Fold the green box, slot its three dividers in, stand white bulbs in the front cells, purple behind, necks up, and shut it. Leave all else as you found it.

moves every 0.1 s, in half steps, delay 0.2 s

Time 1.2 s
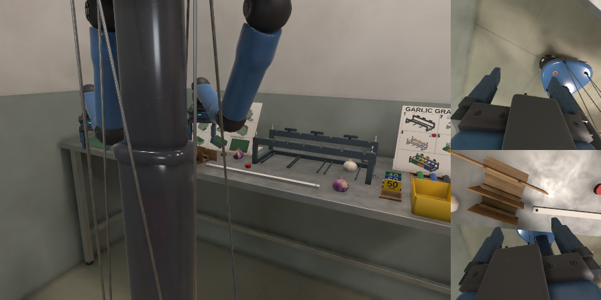C516 R476574566500600500598500479094e506535495 L364582556500600500598500479094e406547493

hold
R500494500 L500494500
R500482500e500484500 L500482500e500484500
R500468500e500466500 L500468500e501466498
R500456500e500456500 L500456500e500456500
R501446498e499456502 L501448498e499456502
R501448498e499458502 L501448498e499458502
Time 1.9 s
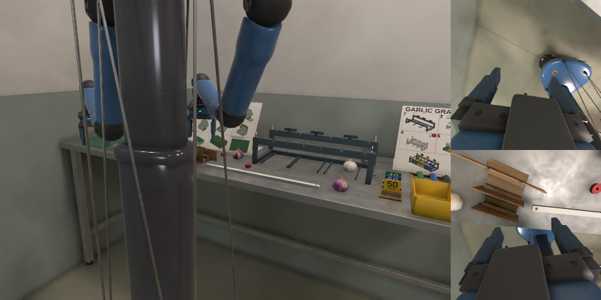C516 R475567566500600500598500479094e506529495 L364575556500600500598500479094e406541493

R500458500e500460500 L500458500e500460500
R500462500e500460500 L500462500e500460500
R500462500e500460500 L500462500e500460500
R501462498e500460500 L500460500e500460500
R501464498e501460498 L501462498e501460498
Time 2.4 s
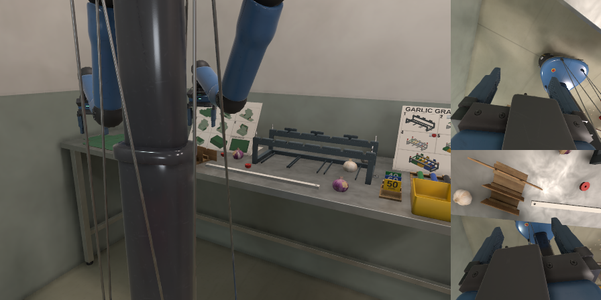C516 R475554566500600500598500479094e506518495 L364562556500600500598500479094e406530493

R500472500e501462496 L501472498e503462497
hold
hold
hold
hold
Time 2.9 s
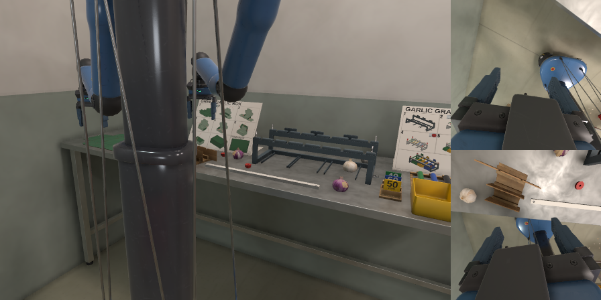C516 R476550566500600500598500479094e506511495 L364557556500600500598500479094e406523492

hold
R517502477504500500496 L534500496504500500497
R537508454511500498491 L571504493509500499494
R555514435517500496500 L594506489511500498500
R566514422519500496484 L604504486512500496496
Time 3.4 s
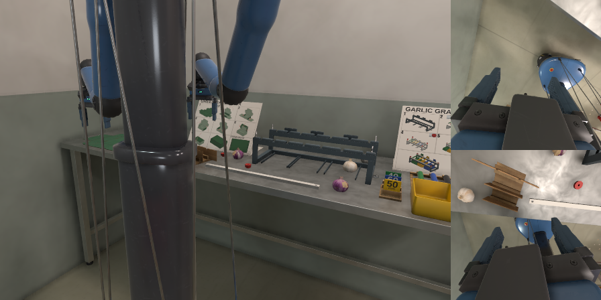C516 R479551562501600504598500479094e509515489 L371558556500600503598500479088e410525488

R570516415519500496500 L608506485512500496500
R568518417517500496495 L608508485514500497495
R565518418510500495500 L605510482512500496500
R566518416505500498494 L604510475510500495493
R567518414 L598508462510500497500
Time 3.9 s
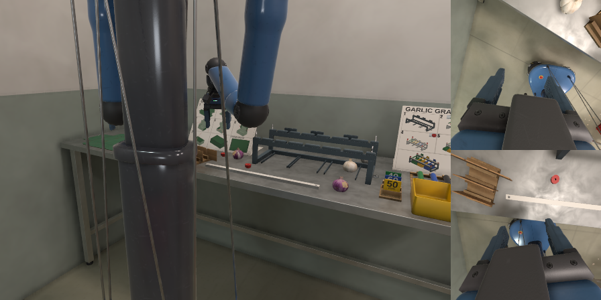C516 R497555539504598519598500479073e522526458 L401560551503599515598501479079e421527470

R567518412500500500494 L591508447507500498492
R567518412 L580508430505500498500
R566518411500500500494 L572508418503500499492
R565518413 L565508413
R564518415499500497495 L560508416499502497494
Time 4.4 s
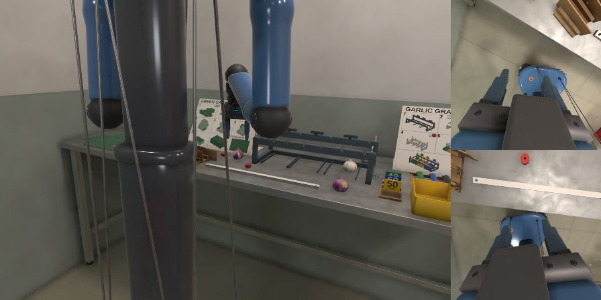C516 R516560515503598521598501479055e530524428 L425562536503598521598501479056e420523446

R557516423 L552508425
R547514437 L542506439
R529508464 L524504466
L508502490
hold
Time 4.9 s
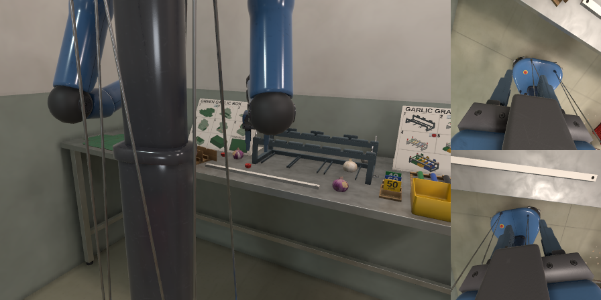C516 R530564497504598520598500479050e524516406 L437564517504598520598500478050e405517432

L501500503500500500500
hold
E498501
E481508
E452521
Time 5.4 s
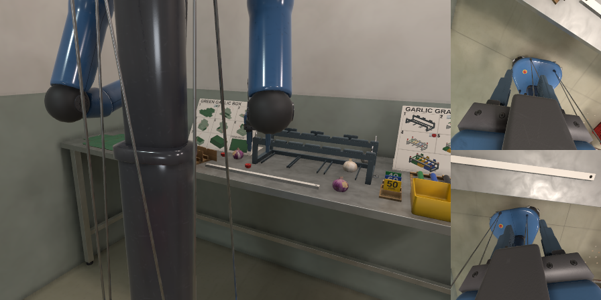C516 R530564497504598520598500479050e524517406 L437564518504598520598500479050e405517432

E421535
L501500502 E400544
E398545
E416537
E448523
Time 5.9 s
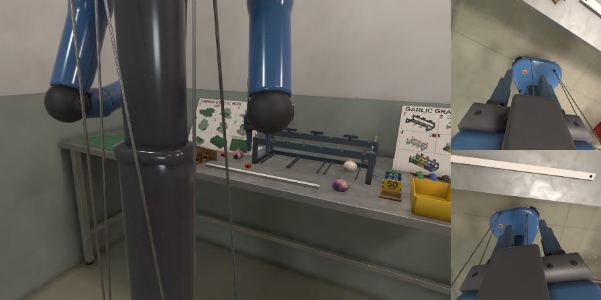C516 R530564497505598520598500479050e524517406 L437564518504598520598500479050e405517432

hold
hold
hold
hold
hold
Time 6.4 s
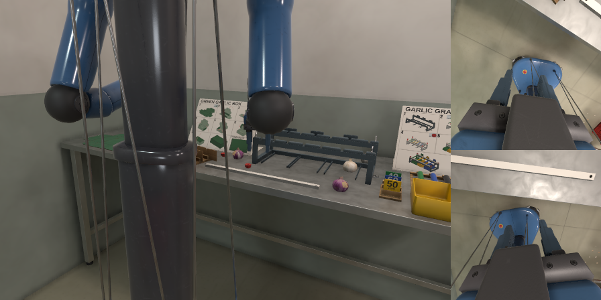C516 R530564497505598520598500479050e524517406 L437564518504598520598500479050e405517432

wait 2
B501503499
B503509498
B505515497
B506521496
R495498503 B508526495
B510531494
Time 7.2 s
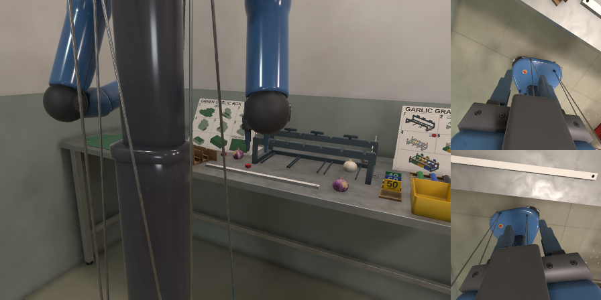C516 R527564499504598520598500478050e519517409 L434564520504598520598500478050e399517436

B512536492
B513541491
B515545490
B516549490
B517553489
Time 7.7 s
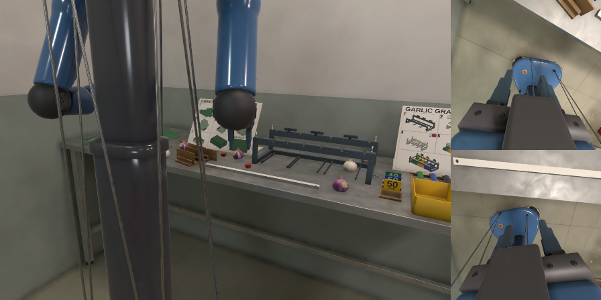C516 R511564508505598520597500476050e499517418 L419564531505598520597500475050e380517449

B518556488
B520559487
B520563487
B521565487
B522566486
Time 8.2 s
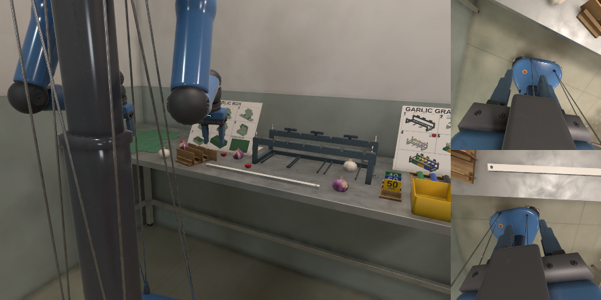C516 R483564524506598520596500471050e469517434 L392564553506598520595500470050e352517471

B523567486
B522569485
B522569485
B522569486
B522568486
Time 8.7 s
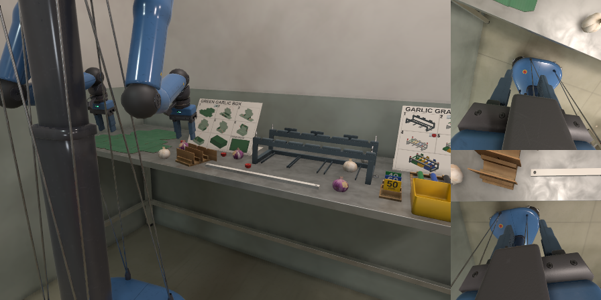C516 R456564542507598519594500466050e435517455 L368564575507598519594500465050e320517498

B522567486
B522565486
B521564487
B520561487
B519558487
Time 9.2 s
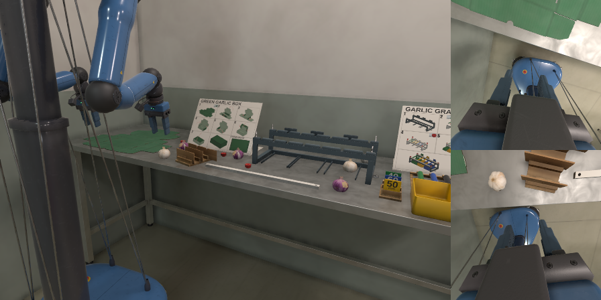C516 R428564563508598519592500461050e403517477 L341564601508598519592500460050e291517526

B518555488
B517552489
B515547490
B514543491
B512538492
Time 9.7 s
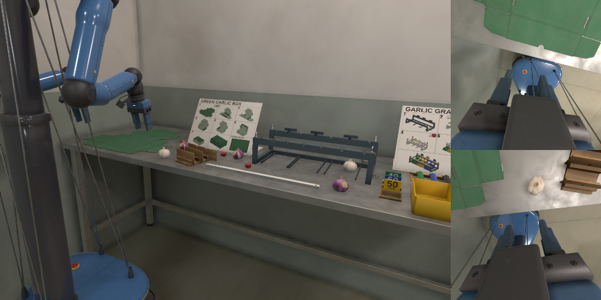C516 R406564581509598518590500457050e378517496 L321564623509598519590500456050e268517550

B511534493
B509528494
B507523495
B505518496
B504512498
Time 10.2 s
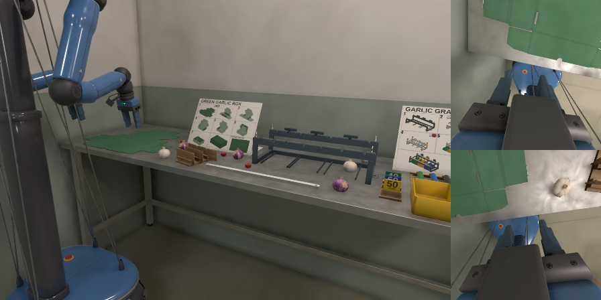C516 R393564593510598518589500454050e363517507 L309564637510598518589500454050e255517564

B502506499
hold
hold
hold
hold
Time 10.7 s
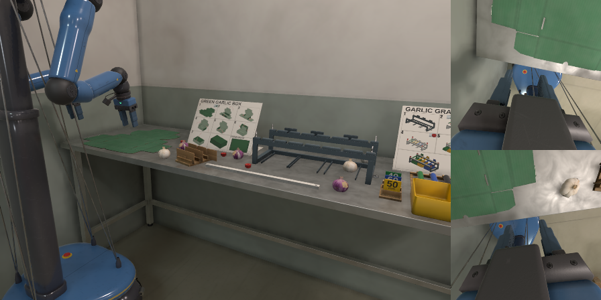C516 R390564596510598518589500454050e361517509 L307564640510598518588500453050e252517567

hold
hold
R482510517500524504500 L531510520497476499497
R462524531502548508503 L566520540492450497494
R455530539500560509500 L583526551490440498500
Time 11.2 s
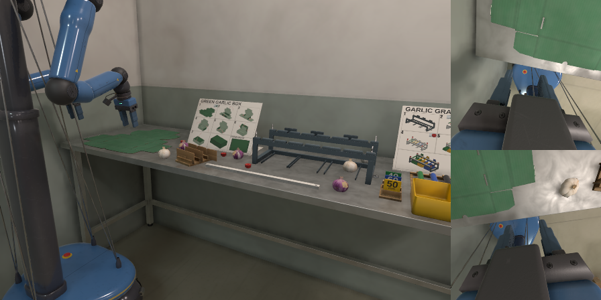C516 R390564596510598518587500451050e363517510 L307564641509598518590500455050e253518570

R453532543501564511500 L587528554490436498491
R451532544501566511500 L586526552491434496500
R448530543501568511500 L583526551491434496496
R445530542502568512500 L583526549491436496500
R445530541502566512503 L584524548491436496497
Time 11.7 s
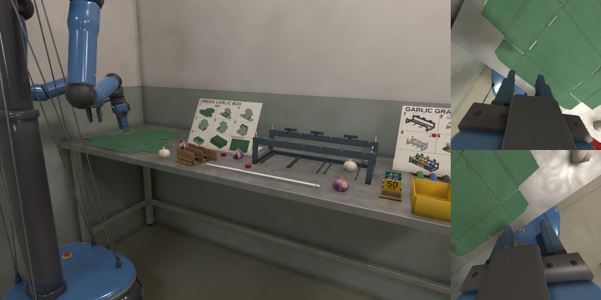C516 R377573608511599513546507411053e376522522 L330572655502599513599496513037e273527595

R447530541502566512500 L585526550491434496500
R450532542501568511500 L586528552491434496497
R450534542501566511500 L587530549491436496500
R450534542503562510500 L581536546492440497500
R458544536503554510500 L559550534494456497500
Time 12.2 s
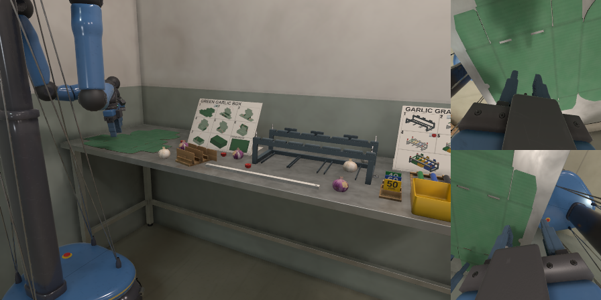C516 R362582619508599508483509402056e376526538 L354580669499600504573498569031e296523615

R466558529502546508503 L535564520496472497500
R477560521502532504500 L514572509499486498500
R487554514501518502500 L503570501
R496532505501508502500 L496552497
L496530497
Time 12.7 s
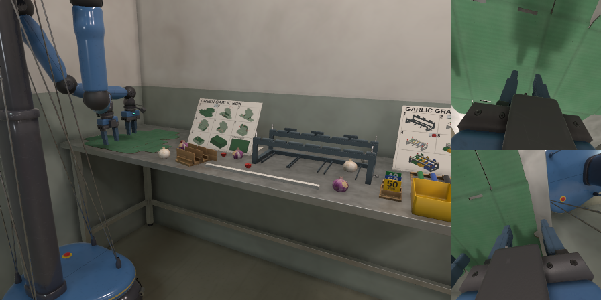C516 R353596628505600507444509417056e373527548 L365596675499600499549501587031e307518625

L495518496
L492514493
L488522490
L486526487
L485528488
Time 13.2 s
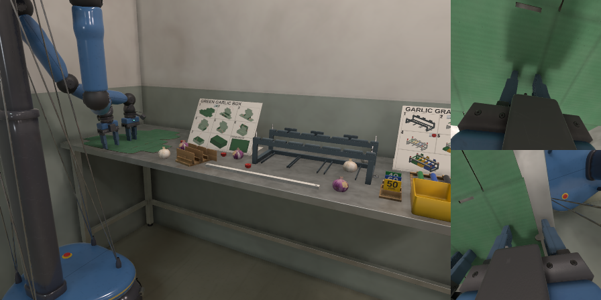C516 R353598628505600507442509419059e374527548 L365601675501600501549499587030e307518625

hold
hold
R502510504
R503518505501500502500
R500516504
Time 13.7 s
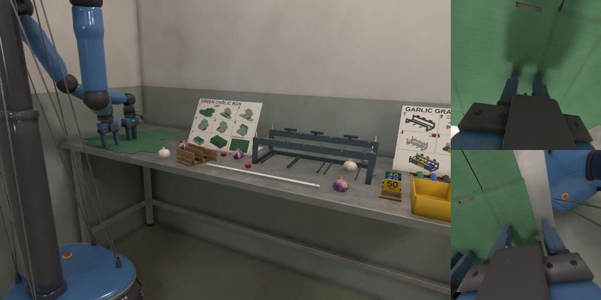C516 R353599628505600507442509419059e373527549 L365601675501600501549499587030e307518625

R500512504
R504508512
R509508520
R512506523502500499497
R513506525 L487528489
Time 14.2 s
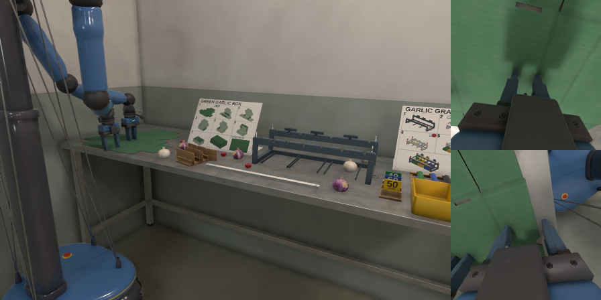C516 R353601628503600506442507419060e373527550 L365601675501600501549498587030e307518625

R509502520510500502500
R508500519516500505500
R508498519522498511500
R508496519525496514500
R507494521525488514500
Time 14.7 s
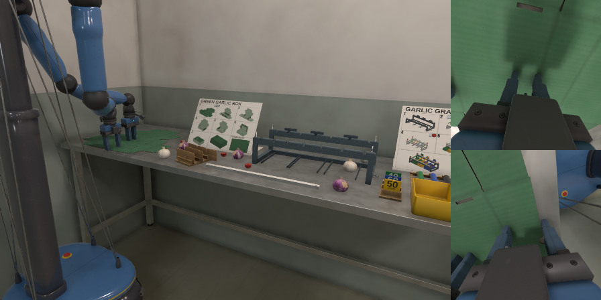C516 R354601630496599511444507417059e374527547 L365601675501600501549498587030e307518625

R503494523525480509500
R502494521521474500500
R499494519515474494500
R501490520513482491500
R504482520513490491500
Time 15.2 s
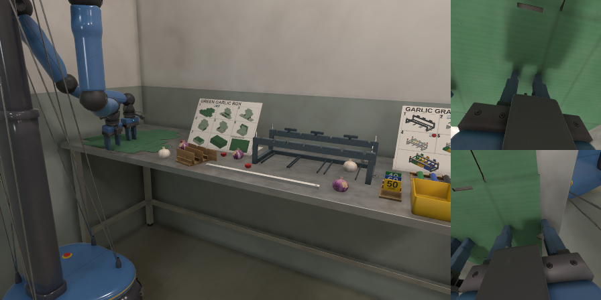C516 R353600630485596524460516410059e375526540 L365601675501600501549499587030e307518625

R505474522512496493500
R506470524513498495500
R509468525515500494500
R510470524512504493492
R514476513507510492500
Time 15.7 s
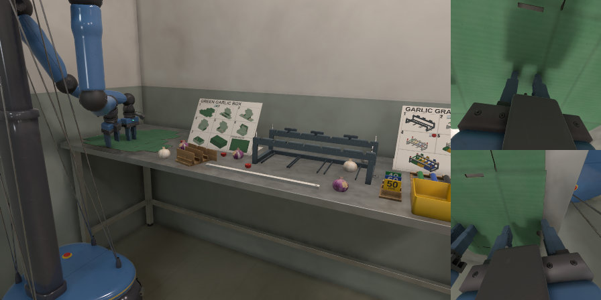C516 R354593633490594532465526410057e375526538 L365601675501600501549499587030e307518625

R520476512506514490484
R525482514504516491500
R527492517503516492482
R526498520504512495500
R525500518504506498500
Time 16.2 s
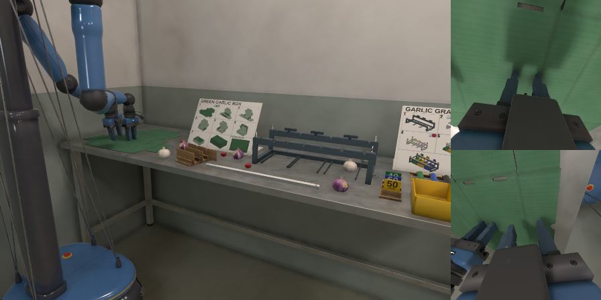C516 R359588637501593537456534417032e376526538 L365601675501600501549499587030e307518625

R525494518502502499500
R524488519
R525494521
R526504524
R523512531
